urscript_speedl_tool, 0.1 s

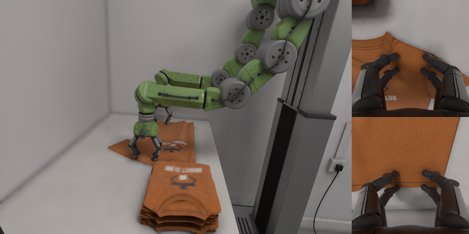R -60 418 1148, 0 100 0, -100 -1 6, 50, tips 18 -33 147, 18 33 147, -18 33 147, -18 -33 147. L -94 418 741, 0 100 0, -100 0 6, 50, tips 19 33 147, 18 -33 146, -18 -33 147, -18 33 146. Base. Camera 435, 2 32 95, 100 -7 0

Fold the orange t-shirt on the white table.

speedl(in_tool([-0.001, -0.008, -0.002, 0.00, 0.00, 0.00]), a=5) # right
rq_move(168) # right
set_thumb([0.000, 0.044, -0.009]) # right
set_index([0.000, -0.052, -0.011]) # right
set_middle([0.000, -0.047, -0.011]) # right
set_ring([0.000, 0.049, -0.011]) # right
speedl(in_tool([-0.001, -0.007, 0.000, 0.00, 0.00, 0.00]), a=5) # left
rq_move(168) # left
set_thumb([0.000, -0.036, -0.010]) # left
set_index([0.000, 0.050, -0.011]) # left
set_middle([0.000, 0.056, -0.013]) # left
set_ring([0.000, -0.054, -0.011]) # left
set_base([0.000, 0.000, 0.00])
